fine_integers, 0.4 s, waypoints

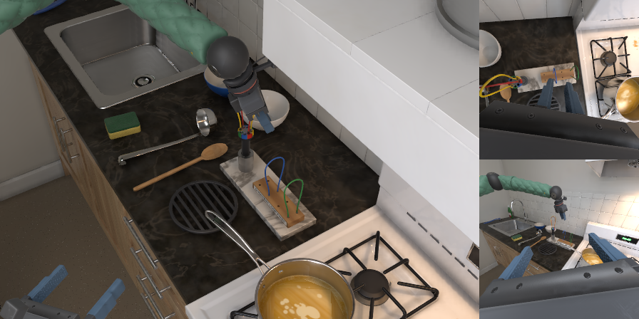R 651 -324 400, 48 87 -10, 85 -44 28, 110. L 972 165 281, 41 3 -91, 15 -99 3, 22. Camera 872 -854 1192, 3 70 -71, 100 -4 -1
65139,-32362,39965,-15750,-12564,-16855,11000,97200,16499,28097,-30597,-2363,-6637,2227

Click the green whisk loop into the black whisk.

65042,-32289,40034,-15752,-12584,-16867,11000,100631,9668,23435,-29616,-6509,-6292,2226
